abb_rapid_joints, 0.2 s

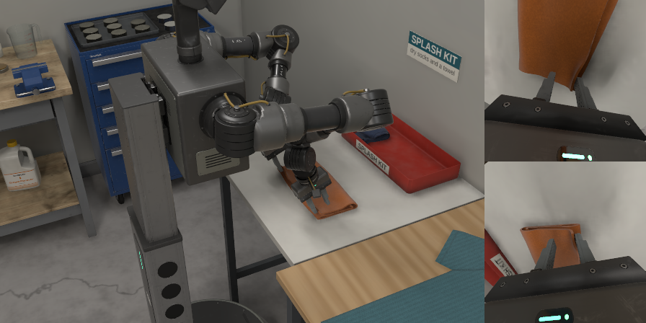R joints 86 3 -128 128 -73 -42 124, 382 -123 880, 34 -1 -94, -94 -4 -34, 38. L joints 85 7 -126 128 -74 -44 -55, 386 128 880, 34 -1 -94, -94 -4 -34, 38. Torso joints 822. Base. Camera -326 -1337 1990, 29 78 -56, 92 -38 -5
T_ROB_R: MoveAbsJ [86.3,2.7,-128.4,127.6,-73.3,-42.4,124.4], vmax, fine, tool0;
T_ROB_R: g_MoveTo 38.1;
T_ROB_L: MoveAbsJ [84.7,6.9,-125.7,127.7,-73.9,-43.5,-55.1], vmax, fine, tool0;
T_ROB_L: g_MoveTo 38.2;
Set_torso [821.6];
Set_base [0.0,0.0,0.0];

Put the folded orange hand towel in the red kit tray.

T_ROB_R: MoveAbsJ [90.1,-0.9,-131.1,131.2,-72.6,-42.1,123.4], vmax, fine, tool0;
T_ROB_L: MoveAbsJ [88.5,5.1,-127.8,131.1,-72.2,-42.7,-43.1], vmax, fine, tool0;
